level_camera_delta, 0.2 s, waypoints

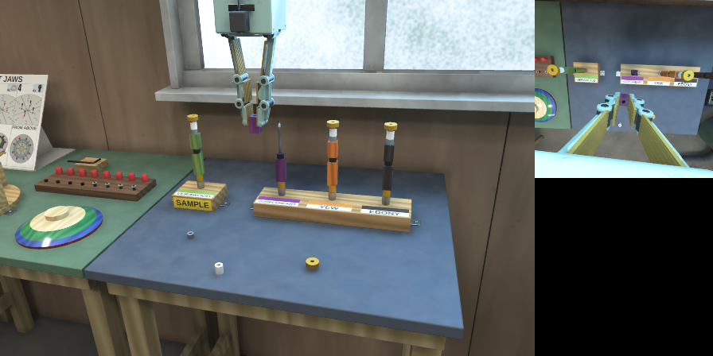R -39 263 924, -2 100 0, 92 2 -38, 19. Base. Camera 515, -2 41 91, 100 5 0

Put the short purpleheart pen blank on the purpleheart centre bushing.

R528480529500492498492 B500500500
